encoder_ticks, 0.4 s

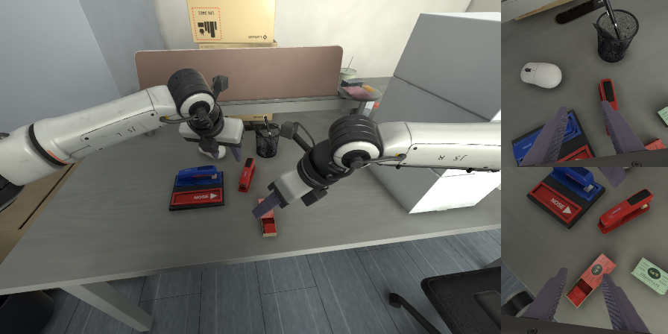R joints 96 46 -99 121 -99 58 44, 447 -72 59, 27 38 -89, 58 -80 -17, 56. L joints 85 20 -79 89 -118 80 51, 603 24 103, 49 -15 -86, -29 -96 0, 56. Torso joints 223. Base. Head -5 41. Camera 154 -6 449, 75 -6 -66, -8 -100 0
3143,2577,924,3423,925,2710,2543,56,3020,2277,1153,3061,701,2959,2632,56,223,0,0,2048,1997,2518

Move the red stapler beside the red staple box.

3036,2690,991,3365,1179,2583,1941,56,3020,2172,1137,2975,677,2951,2657,56,221,0,0,2048,1997,2518
